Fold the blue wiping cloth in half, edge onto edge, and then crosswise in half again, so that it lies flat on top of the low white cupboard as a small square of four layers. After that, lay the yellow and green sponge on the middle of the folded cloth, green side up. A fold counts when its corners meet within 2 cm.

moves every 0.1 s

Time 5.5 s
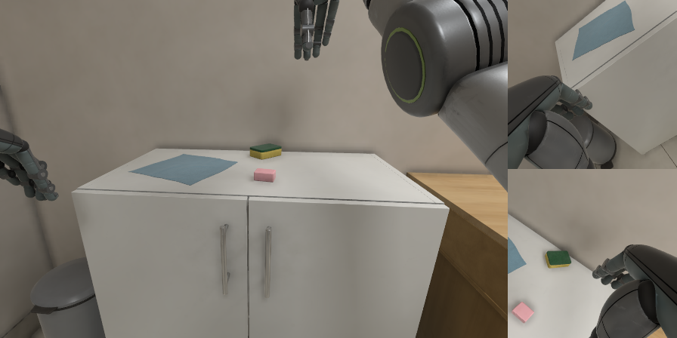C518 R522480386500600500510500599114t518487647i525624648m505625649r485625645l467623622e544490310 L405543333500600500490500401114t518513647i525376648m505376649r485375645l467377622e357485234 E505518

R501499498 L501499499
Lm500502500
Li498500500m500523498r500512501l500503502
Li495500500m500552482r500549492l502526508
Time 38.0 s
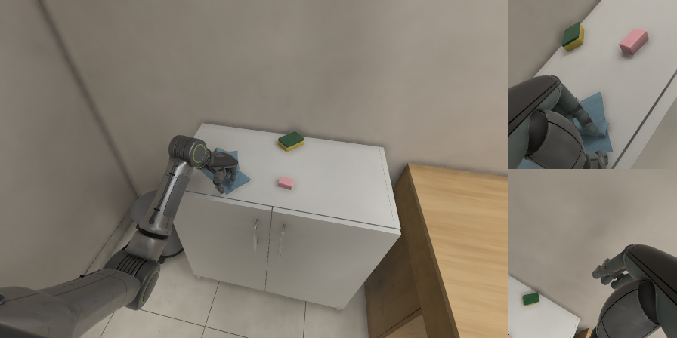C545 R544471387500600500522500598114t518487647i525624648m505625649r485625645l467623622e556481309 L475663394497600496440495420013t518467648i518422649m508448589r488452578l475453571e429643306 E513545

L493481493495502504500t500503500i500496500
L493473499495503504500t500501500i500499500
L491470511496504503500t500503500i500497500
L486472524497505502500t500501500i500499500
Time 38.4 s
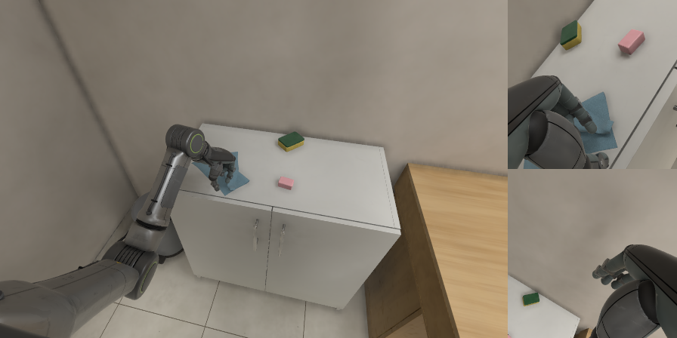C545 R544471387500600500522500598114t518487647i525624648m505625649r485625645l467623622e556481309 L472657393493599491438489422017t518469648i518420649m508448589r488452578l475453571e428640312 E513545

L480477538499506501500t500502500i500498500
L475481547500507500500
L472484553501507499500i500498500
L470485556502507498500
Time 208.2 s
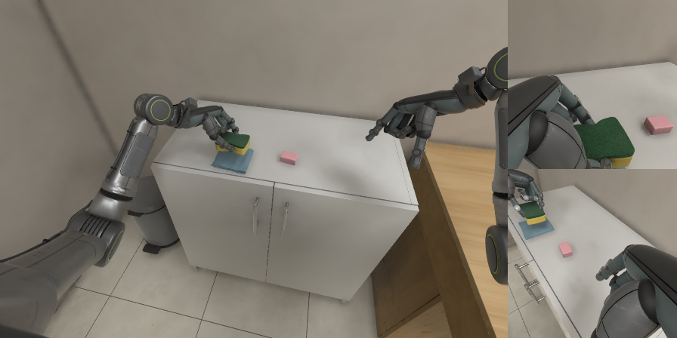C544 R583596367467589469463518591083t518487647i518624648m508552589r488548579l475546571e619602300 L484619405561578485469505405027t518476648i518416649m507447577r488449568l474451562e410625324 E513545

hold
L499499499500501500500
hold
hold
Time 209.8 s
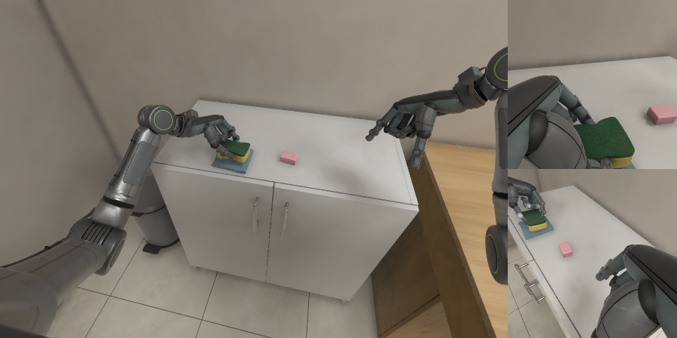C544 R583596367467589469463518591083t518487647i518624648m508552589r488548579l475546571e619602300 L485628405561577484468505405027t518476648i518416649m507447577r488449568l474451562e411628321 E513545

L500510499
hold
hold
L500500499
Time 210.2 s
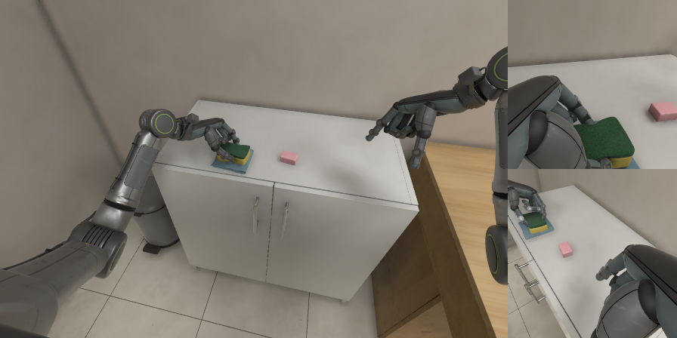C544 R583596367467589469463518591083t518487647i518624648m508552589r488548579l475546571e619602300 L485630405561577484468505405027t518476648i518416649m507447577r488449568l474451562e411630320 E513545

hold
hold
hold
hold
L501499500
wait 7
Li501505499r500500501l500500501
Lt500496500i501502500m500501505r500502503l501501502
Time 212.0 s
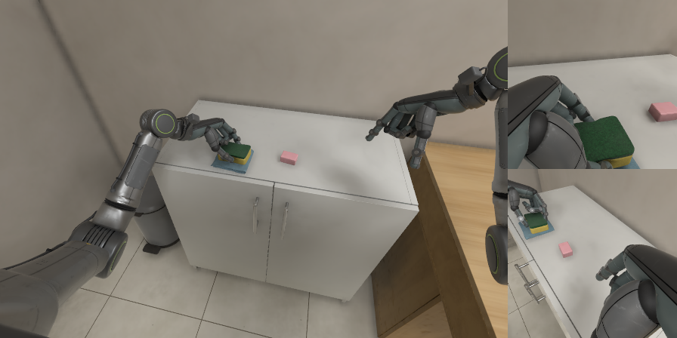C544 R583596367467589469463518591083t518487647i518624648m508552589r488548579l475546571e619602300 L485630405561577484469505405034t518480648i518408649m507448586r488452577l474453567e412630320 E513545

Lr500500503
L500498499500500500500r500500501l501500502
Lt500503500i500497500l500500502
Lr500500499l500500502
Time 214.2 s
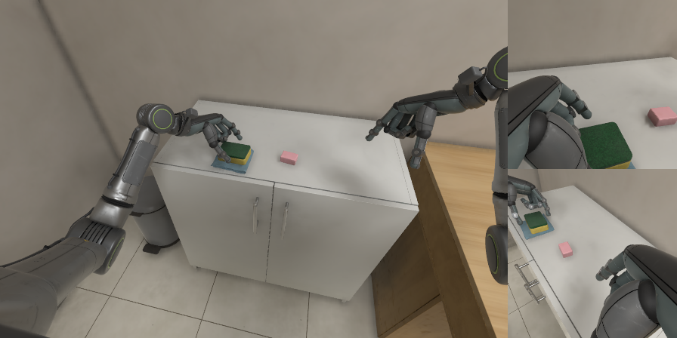C544 R583596367467589469463518591083t518487647i518624648m508552589r488548579l475546571e619602300 L484624405561578485469506405060t518497648i518391649m507448589r488452579l474453571e410627322 E513545

L487458498501501504500
L478459494502502509500t500504500i500497500
L468462490503503514500t500503500i500497500
L460465487504504519500t500504500i500496500
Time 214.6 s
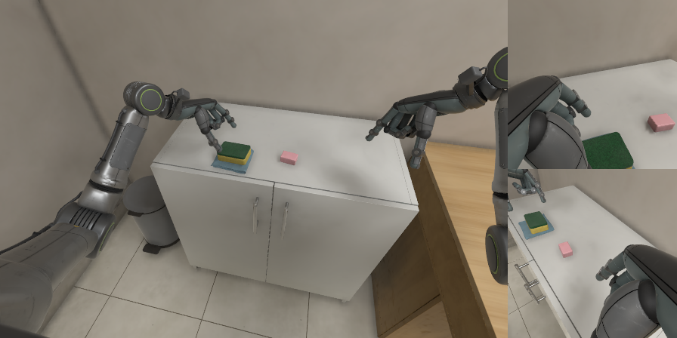C544 R583596367467589469463518591083t518487647i518624648m508552589r488548579l475546571e619602300 L478612404555582485467505406067t518502648i517387649m507448589r488452579l474453571e405620327 E513545

L455467485505504521500t500503500
L454469485505504523500t500503500i500497500
L458473486505504521500
L466478488504504517500
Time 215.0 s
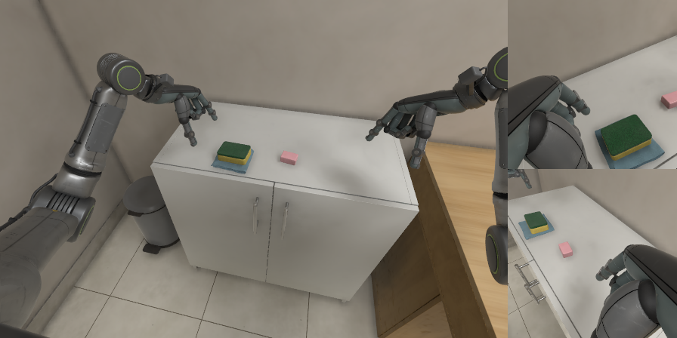C544 R583596367467589469463518591083t518487647i518624648m508552589r488548579l475546571e619602300 L463603400534593489463503407073t518506648i517382649m507448589r488452579l474453571e396610331 E513545

L476484492502503512500
hold
L494496497
L498498498
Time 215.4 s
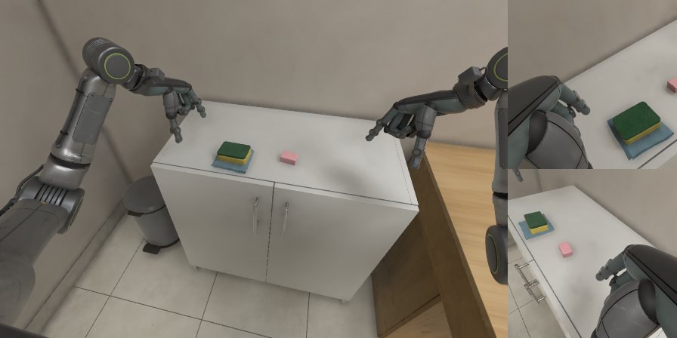C544 R583596367467589469463518591083t518487647i518624648m508552589r488548579l475546571e619602300 L457600398525596490461501408073t518506648i517382649m507448589r488452579l474453571e392606333 E513545

L499498498500500501500
hold
hold
hold
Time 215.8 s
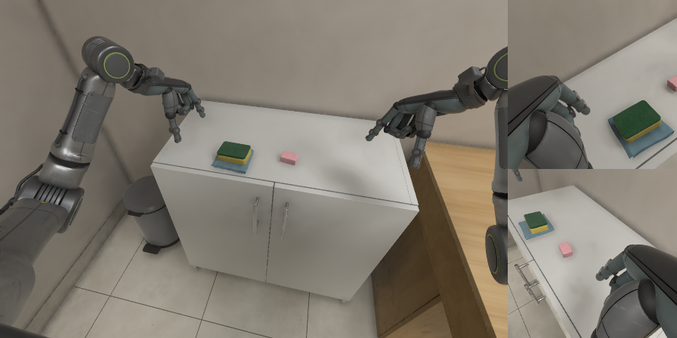C544 R583596367467589469463518591083t518487647i518624648m508552589r488548579l475546571e619602300 L457600398524597490461500408073t518506648i517382649m507448589r488452579l474453571e392605333 E513545

hold
hold
hold
hold
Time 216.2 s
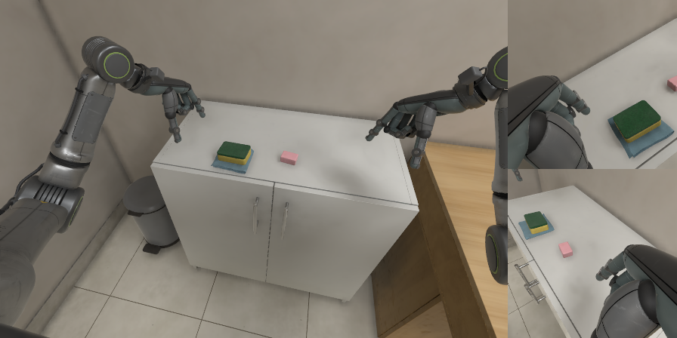C544 R583596367467589469463518591083t518487647i518624648m508552589r488548579l475546571e619602300 L457600398524597490461500408073t518506648i517382649m507448589r488452579l474453571e392605333 E513545

hold
hold
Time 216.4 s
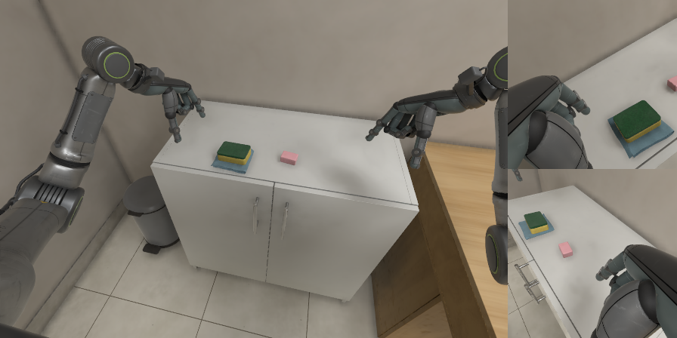C544 R583596367467589469463518591083t518487647i518624648m508552589r488548579l475546571e619602300 L457600398524597490461500408073t518506648i517382649m507448589r488452579l474453571e392605333 E513545

hold
hold
hold
hold
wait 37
done
